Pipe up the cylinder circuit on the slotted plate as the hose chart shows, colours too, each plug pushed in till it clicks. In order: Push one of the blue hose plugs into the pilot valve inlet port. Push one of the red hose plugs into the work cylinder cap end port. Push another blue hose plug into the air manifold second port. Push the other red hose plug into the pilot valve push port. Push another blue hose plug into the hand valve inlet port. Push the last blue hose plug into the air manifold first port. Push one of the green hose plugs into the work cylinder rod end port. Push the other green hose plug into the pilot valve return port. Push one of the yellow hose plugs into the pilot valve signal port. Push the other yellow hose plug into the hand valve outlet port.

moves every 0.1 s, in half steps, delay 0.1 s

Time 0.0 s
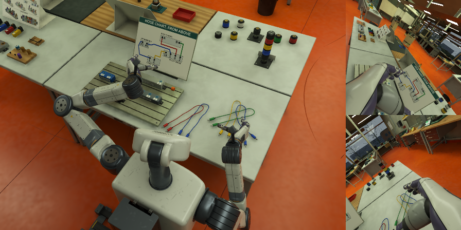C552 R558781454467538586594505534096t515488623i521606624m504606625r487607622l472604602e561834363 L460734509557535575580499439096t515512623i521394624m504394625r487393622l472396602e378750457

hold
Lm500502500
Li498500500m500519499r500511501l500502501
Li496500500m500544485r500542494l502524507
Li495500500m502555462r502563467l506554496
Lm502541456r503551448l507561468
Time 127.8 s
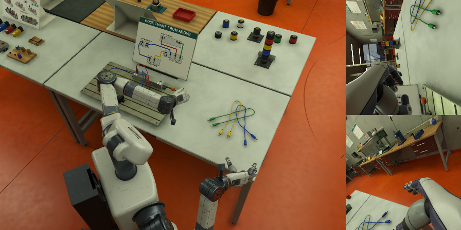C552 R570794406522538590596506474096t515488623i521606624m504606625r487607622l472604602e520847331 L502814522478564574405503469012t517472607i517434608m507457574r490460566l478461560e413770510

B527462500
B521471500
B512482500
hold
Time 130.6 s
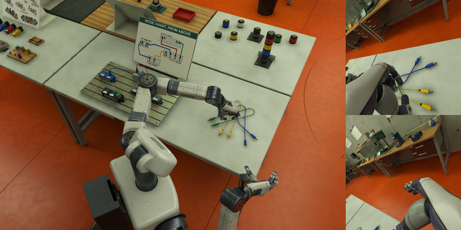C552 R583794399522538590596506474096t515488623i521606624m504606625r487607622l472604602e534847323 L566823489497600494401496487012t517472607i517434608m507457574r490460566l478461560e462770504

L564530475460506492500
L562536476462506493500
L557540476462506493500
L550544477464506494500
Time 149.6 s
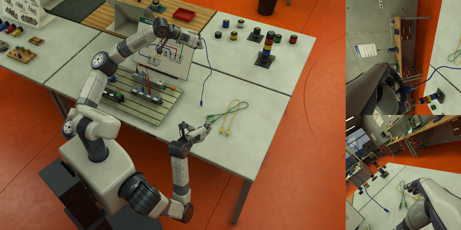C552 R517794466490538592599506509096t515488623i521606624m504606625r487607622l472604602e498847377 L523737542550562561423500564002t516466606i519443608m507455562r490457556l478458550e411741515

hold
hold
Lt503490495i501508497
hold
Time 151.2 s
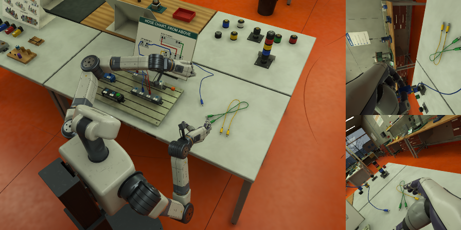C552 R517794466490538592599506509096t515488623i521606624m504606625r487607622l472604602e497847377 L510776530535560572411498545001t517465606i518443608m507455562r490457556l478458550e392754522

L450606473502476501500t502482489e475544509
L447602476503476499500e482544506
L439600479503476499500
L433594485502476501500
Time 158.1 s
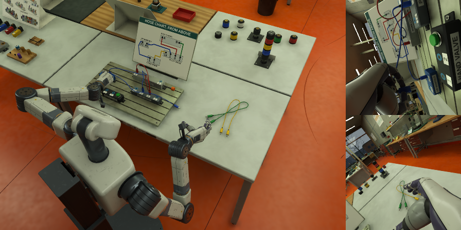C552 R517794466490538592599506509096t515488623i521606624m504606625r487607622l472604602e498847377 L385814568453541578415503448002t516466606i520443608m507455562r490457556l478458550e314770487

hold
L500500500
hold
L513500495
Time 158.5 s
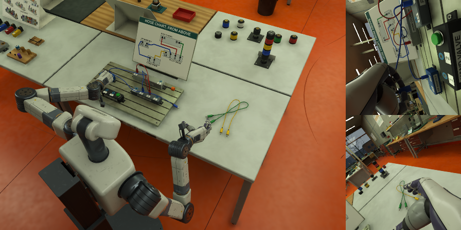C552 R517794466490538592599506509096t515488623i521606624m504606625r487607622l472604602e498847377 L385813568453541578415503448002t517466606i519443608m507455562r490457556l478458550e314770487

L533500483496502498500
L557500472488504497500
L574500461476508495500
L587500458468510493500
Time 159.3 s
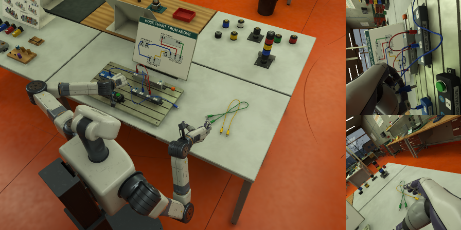C552 R517794466490538592599505509096t515488623i521606624m504606625r487607622l472604602e498847377 L413815554466568564410494458002t518466606i519443608m507455562r490457556l478458550e327771502

L590504455461512490500
L590506455461512490500t501491496
Re498500499 L592506456461512490500e562490543
L592508456459512490500e564488539
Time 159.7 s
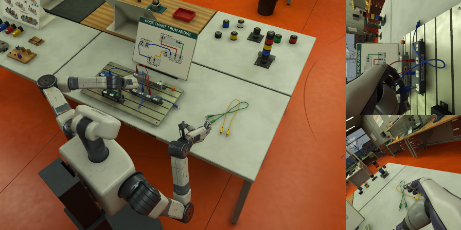C552 R517794466490538592599505509096t515488623i521606624m504606625r487607622l472604602e498847377 L432817544475585546406490468002t517466606i519443608m507455562r490457556l478458550e339770511

L589508457461512490500t502490495i502509495
L590512455461512490500t501491496i501508496
L590512455461512490500
L591514457461512490500
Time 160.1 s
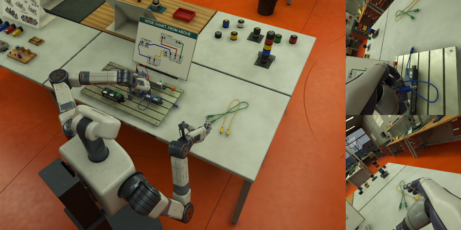C552 R517794466490538592599505509096t515488623i521606624m504606625r487607622l472604602e497847377 L450819534484596523403489478002t517466606i518443608m507455562r490457556l478458550e352769518

L591514457461512490500t502490495i502509495
L591518457461512488500t502491495e573510521
L591520457461512488500t502489494i502510494e575512518
L591524457461512490500t501490495i501509495e578518515
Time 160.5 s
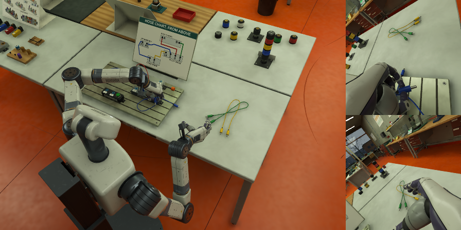C552 R517794466490538592599505509096t515488623i521606624m504606625r487607622l472604602e498847377 L469823525491600498401491489002t517466606i519443608m507455562r490457556l478458550e367771522

L588528458461512490500t502489494i502511494
L586534460461512488500t502490495i502509495
L579540461463512489500
L568546465469510492500
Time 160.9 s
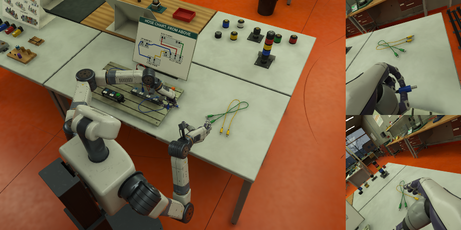C552 R518794466490538592599506509096t515488623i521606624m504606625r487607622l472604602e498847377 L486829516496596472400496500002t517466606i520443608m507455562r490457556l478458550e382779524

L554554468477508493500t501491496
L538556475484504496500
L520550482t501489495i501510495
L508532490t501491496i501508496e508510497
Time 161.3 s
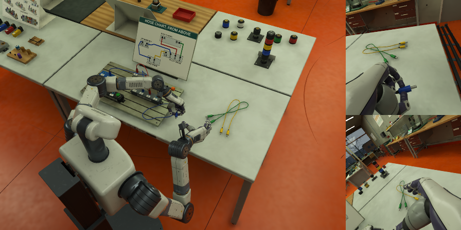C552 R518794466490538592599506509096t515488623i521606624m504606625r487607622l472604602e498847377 L494839510497592460400499504002t517466606i519443608m507455562r490457556l478458550e391787522

hold
Li502509495
hold
hold
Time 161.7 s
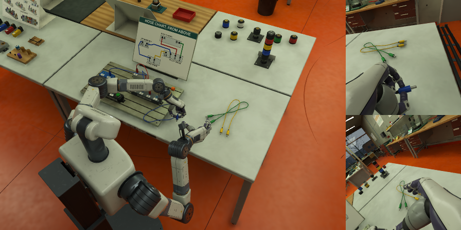C552 R517794466490538592599506509096t515488623i521606624m504606625r487607622l472604602e497847377 L495841509498592461400499504002t516466606i519443608m507455562r490457556l478458550e391787522

hold
hold
hold
L500522500
L500542500
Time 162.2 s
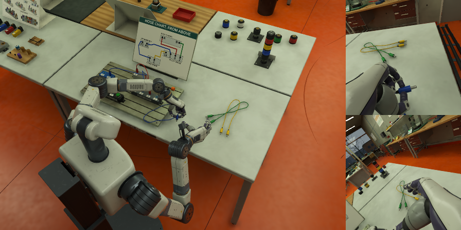C552 R517794466490538592599506509096t515488623i521606624m504606625r487607622l472604602e497847377 L495842509498592461400499504002t516466606i519443608m507455562r490457556l478458550e391788522

L500552500
L500546500
L500538500
L500530500
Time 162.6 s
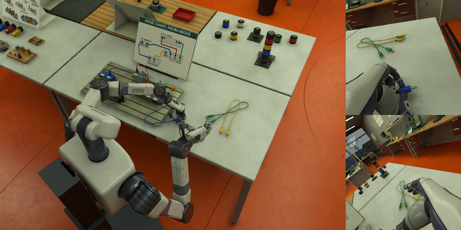C552 R517794466490538592599506509096t515488623i521606624m504606625r487607622l472604602e497847377 L495852509497592461400499504002t516466606i519443608m507455562r490457556l478458550e392793521

L500516500
hold
L498504499t503489495i502511494
Lt503487494i502513493
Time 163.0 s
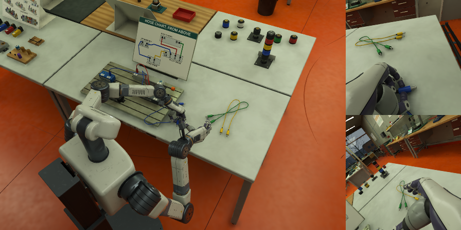C552 R517794466490538592599506509096t515488623i521606624m504606625r487607622l472604602e497847377 L495853509498592461400499504002t516466606i520443608m507455562r490457556l478458550e392794520

Lt503485492i502514491
Lt503483491i501516490
Lt503482489i503517489
Lt503481489
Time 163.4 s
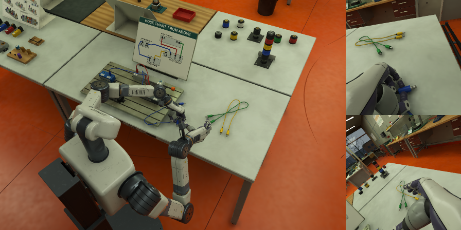C552 R517794466490538592599506509096t515488623i521606624m504606625r487607622l472604602e497847377 L495853509498592461400499504001t517466606i519443608m507455562r490457556l478458550e392794520

Li504518488
Lt503484491i503514491m500501502r500501501l500500501
Lt502495498i501504496m500502506r500500503l501503503
Lt501504501i499493499m499500508r500501506l501502505
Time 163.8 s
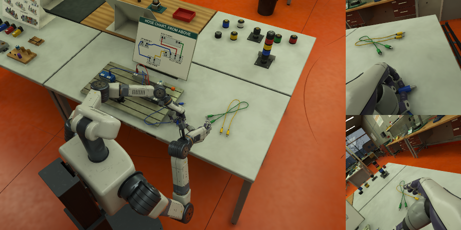C552 R517794466490538592599506509096t515488623i521606624m504606625r487607622l472604602e497847377 L495853509498592461400499504001t517466606i518443608m507456564r490457557l478459552e392794520

Lt501507500i499490500m499500509r500502506l501502507
Lt500508501i498491501r500502505
Lm500500502r500501504
Lt500503500m500500502r500500503l500500502
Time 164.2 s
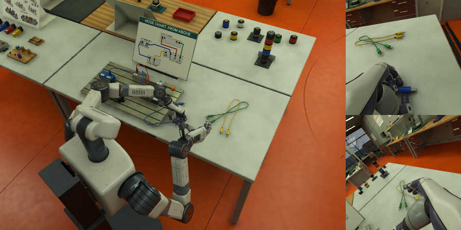C552 R517794466490538592599506509096t515488623i521606624m504606625r487607622l472604602e497847377 L495854509498592461400499504013t517473607i517433608m506456573r490460564l479461558e392794520

Li500499500
hold
Lt500499500
Li500501500
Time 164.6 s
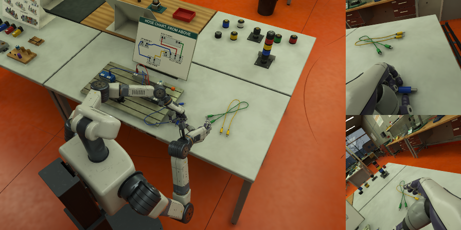C552 R517794466490538592599506509096t515488623i521606624m504606625r487607622l472604602e497847377 L495854509498592461400499504014t517474606i517433608m506456574r490459565l479461560e392794520

hold
Lt500499500
L500496500
L501480503
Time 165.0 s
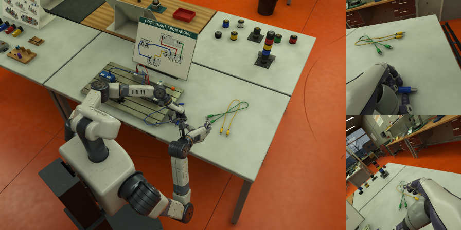C552 R517794466490538592599506509096t515488623i521606624m504606625r487607622l472604602e497847377 L495854509498592461400499504013t518473606i517433608m506456574r490459565l479461560e392794520

L501464507
L502454512e497474507
L500456515e495474507
L500464515
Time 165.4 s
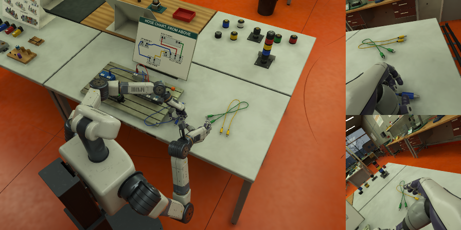C552 R517794466490538592599506509096t515488623i521606624m504606625r487607622l472604602e498847377 L495846511498592461400499504013t518473606i517433608m506456574r490459565l479461560e392790522

L501474513
hold
hold
hold
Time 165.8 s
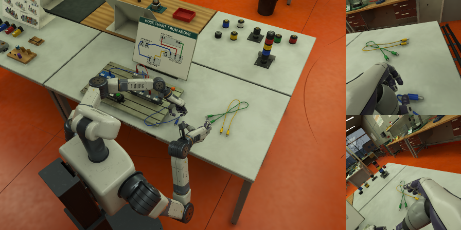C552 R517794466490538592599506509096t515488623i521606624m504606625r487607622l472604602e498847377 L495842513498592461400499504013t518473606i517433608m506456574r490459565l479461560e392788522

hold
L499506497502508501500
L500510496504516502500
L500516494505526504500
L500518496504530506500
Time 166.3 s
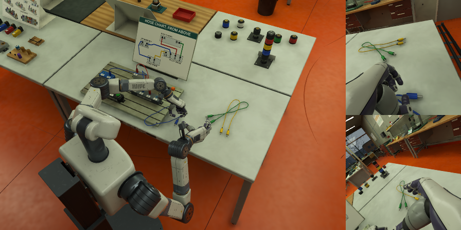C552 R517794466490538592599506509096t515488623i521606624m504606625r487607622l472604602e498847377 L494844512493593463401498513013t518473606i517433608m506456574r490459565l479461560e395789521

L500520494506536507500
L499520493506536507500
L499518493506532507500
L500516496504526506500
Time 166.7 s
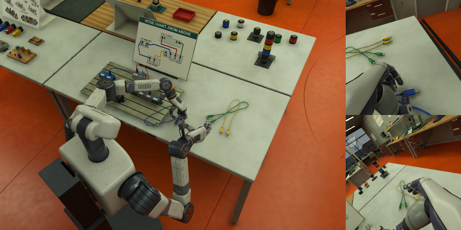C552 R518794466490538592599506509096t515488623i521606624m504606625r487607622l472604602e498847377 L494848511481593469407492536013t518473606i517433608m506456574r490459565l479461560e403791519

L497516497505518504500
L497520497504512502500
L495520496e503502499
L497518497
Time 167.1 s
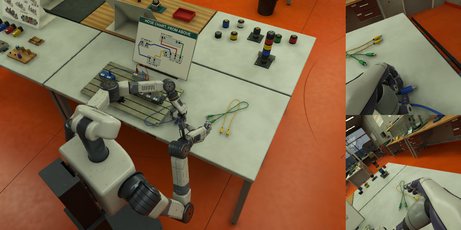C552 R517794466490538592599506509096t515488623i521606624m504606625r487607622l472604602e498847377 L493852511476593474411490544013t518473606i517433608m506456574r490459565l479461560e406792518

L499510497
hold
hold
hold
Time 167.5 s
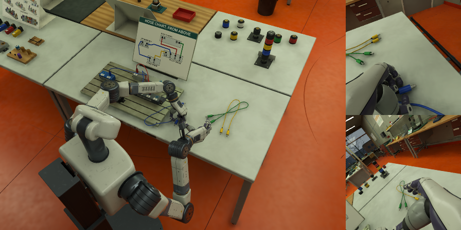C552 R517794466490538592599506509096t515488623i521606624m504606625r487607622l472604602e498847377 L493853510476594474411490544013t518473606i517433608m506456574r490459565l479461560e406792518

hold
Lt500496500i501505500
hold
Lt500496500i501505500
Li500505500
Lt500498500i500505500
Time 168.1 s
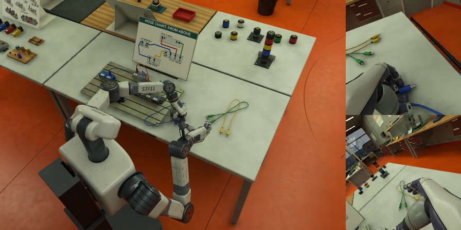C552 R517794466490538592599506509096t515488623i521606624m504606625r487607622l472604602e498847377 L493853510476594474411490544006t518469606i518438608m506456574r490459565l479461560e406792518

Lt500498500i500505500
Lt500499500i500501500
Lt500494497i501507496m500500499r500500499l500500499
Lt501487493i502513492m500500497r500500497l501500497
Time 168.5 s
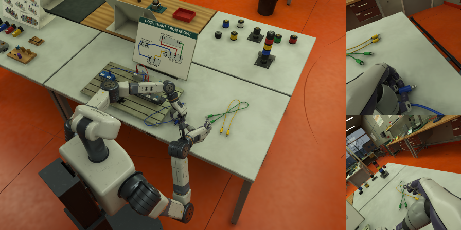C552 R517794466490538592599506509096t515488623i521606624m504606625r487607622l472604602e498847377 L493853510476594474411490544003t518467607i518441608m506456574r490459565l479461560e406792518

Lt502483490i504517489
Lt502484491i503515490m500500497r500500497l501499497
Li503516490m500500497r500500497l501500497
Lm500500497l500500498
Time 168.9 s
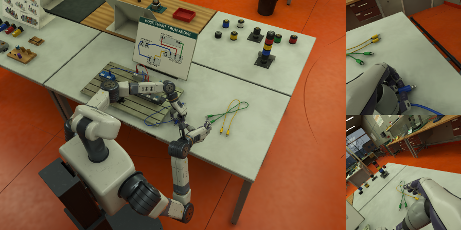C552 R517794466490538592599506509096t515488623i521606624m504606625r487607622l472604602e498847377 L493853510476594474411490544001t518465606i519443607m506456571r490459562l479461556e406792518

Lm500500497r500500497l500500498
hold
L498496499m500500497r500499497l500499498
L497480501
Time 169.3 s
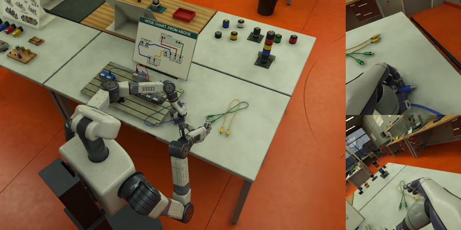C552 R517794466490538592599506509096t515488623i521606624m504606625r487607622l472604602e498847377 L493853510476594474411490544001t518465606i520443608m506456567r490459559l479460554e406792518

L495458502503500499500m500500497l500499498
L489440506510498496500m500499497r499499499
L481432509518498492500
L474430511526496489500e446448521
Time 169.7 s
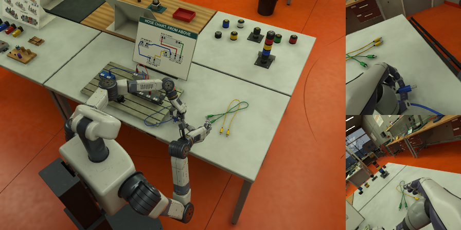C552 R518794466490538592599506509096t515488623i521606624m504606625r487607622l472604602e498847377 L491845511478595478410490543001t518465606i520443608m506455563r490458557l478459552e401787521

L469430513531496489500r500499499l500499499
L463432517533496488500
L457436519533496488500
L451442523534496486500
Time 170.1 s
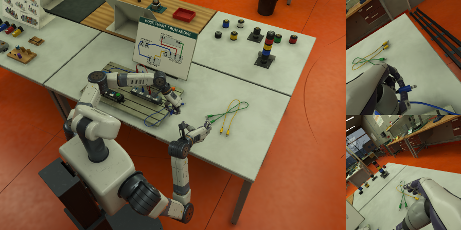C552 R517794466490538592599506509096t515488623i521606624m504606625r487607622l472604602e497847377 L485831515487599498408488538001t518465606i520443608m506455563r490457556l478458551e388777524

L446446525534496486500
L444452527533496488500
L444460525531496489500
L450470523528498490500
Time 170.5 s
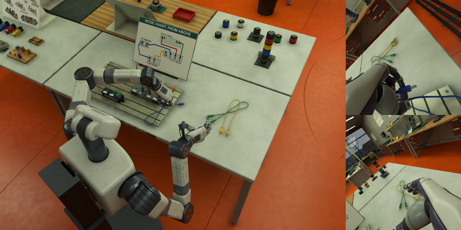C552 R517794466490538592599506509096t515488623i521606624m504606625r487607622l472604602e497847377 L475821521495598521406489533001t518465606i520443608m506455563r490457556l478458551e372772523

L457478521523498492500
L467486517518498494500
L476490512512498496500
L487496505e482494497
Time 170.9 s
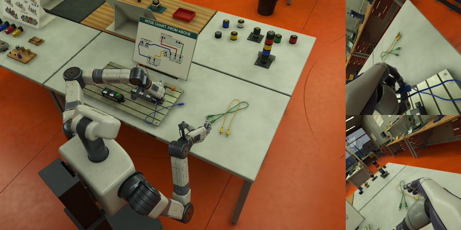C552 R517794466490538592599506509096t515488623i521606624m504606625r487607622l472604602e497847377 L467816525500594535405489530001t518465606i520443608m506455563r490457556l478458551e363771522

L495498502503500499500e492494499
Le497496501
hold
hold
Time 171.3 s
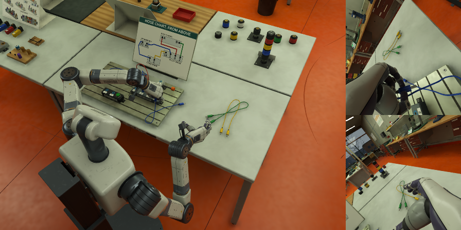C552 R517794466490538592599506509096t515488623i521606624m504606625r487607622l472604602e498847377 L466816526501593537405489529001t518465606i520443608m506455563r490457556l478458551e362770521

B499503500
B496514500
B492529500
B489544500
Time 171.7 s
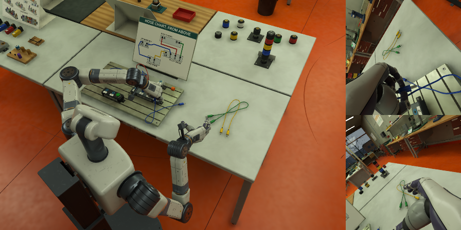C552 R514794468489538592599506509096t515488623i521606624m504606625r487607622l472604602e493847380 L462816528501593537405489529001t518465606i520443608m506455563r490457556l478458551e357770524

B486553500
B485557500
B485556500
B487550500
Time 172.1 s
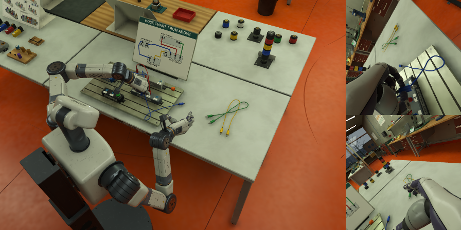C552 R492794480490538592599505509096t515488623i521606624m504606625r487607622l472604602e472847391 L441816540501593537405489529001t518465606i520443608m506455563r490457556l478458551e336770536

B490539500
B493525500
hold
hold
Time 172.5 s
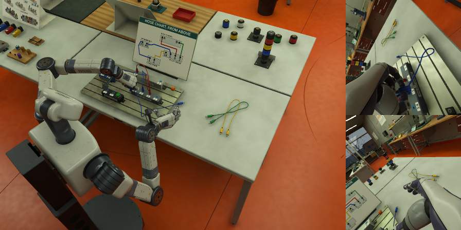C552 R480794487490539592599505509096t515488623i521606624m504606625r487607622l472604602e461847398 L429816546502593537405490530001t518465606i520443608m506455563r490457556l478458551e326770542

Lt503484491
hold
hold
hold
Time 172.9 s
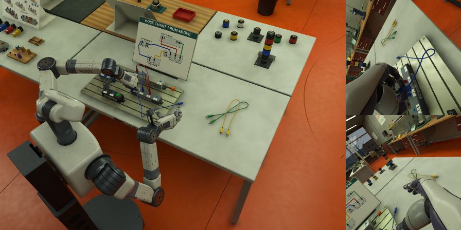C552 R482794486490538592599506509096t515488623i521606624m504606625r487607622l472604602e462847397 L431816546501593537405489529001t518465606i520443608m506455563r490457556l478458551e326770541

hold
hold
L482498508505500498500
L460498518513498495500t503483490i503517489
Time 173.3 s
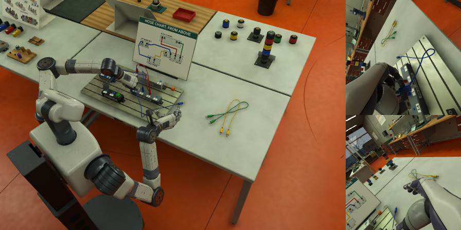C552 R482794486490538592599506509096t515488623i521606624m504606625r487607622l472604602e462847397 L430816546501592538405489529001t518465606i520443608m506455563r490457556l478458551e325770541

L441496528523496490500
L432498533531496489500
L427500535536496487500
L425502536538496486500
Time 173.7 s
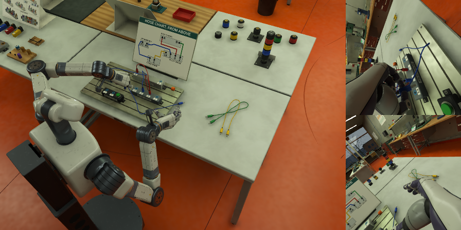C552 R482794486490538592599506509096t515488623i521606624m504606625r487607622l472604602e462847397 L417815553507583555404491525001t519465606i518443608m506455563r490457556l478458551e309771535

L423502535538494486500
L423506535538494486500
L425510536538494486500
L429514536536496487500
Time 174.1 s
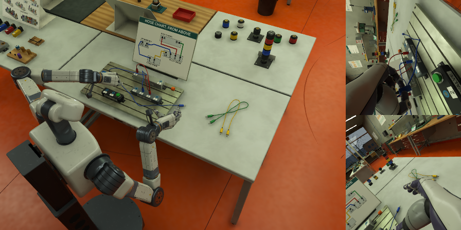C552 R482794486490538592599506509096t515488623i521606624m504606625r487607622l472604602e462847397 L402815561512565575402496519001t519465606i518443608m506455563r490457556l478458551e292771523

L438518531533496488500
L446522525528498490500
L454530522521498491500
L461536521513498495500
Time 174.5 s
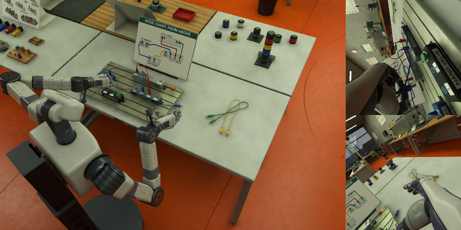C552 R482794486490538592599506509096t515488623i521606624m504606625r487607622l472604602e462847397 L391819567515548586401500517001t519465606i518443608m506455563r490457556l478458551e284769514

L472540515507500499500
L484536507
L493522501t501482489i504518488
hold
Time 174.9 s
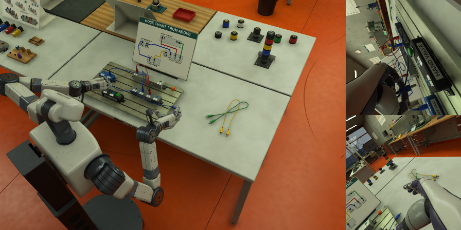C552 R482794486490538592599506509096t515488623i521606624m504606625r487607622l472604602e462847397 L387826568515546588401500517001t519465606i518443608m506455563r490457556l478458551e283769513

L500500500
hold
hold
hold
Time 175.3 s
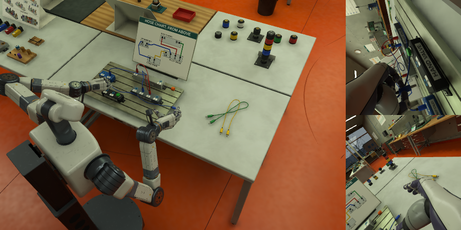C552 R482794486490538592599506509096t515488623i521606624m504606625r487607622l472604602e462847397 L387826568515546588401500517001t519465606i519443608m506455563r490457556l478458551e283769513

hold
hold
L499508502503500499500
L499516502505500498500
L499520502507500499500
